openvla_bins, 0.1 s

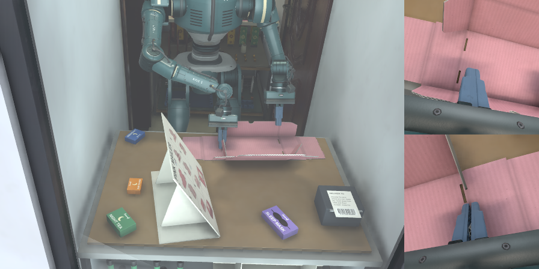R 77 43 1592, -3 99 10, -100 -3 -3, 2. L 294 -47 1590, -1 99 14, -100 0 -8, 0. Base. Camera 1769, 4 -82 -57

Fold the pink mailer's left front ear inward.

128 128 128 128 128 128 2 135 118 142 130 128 128 1 128 128 128
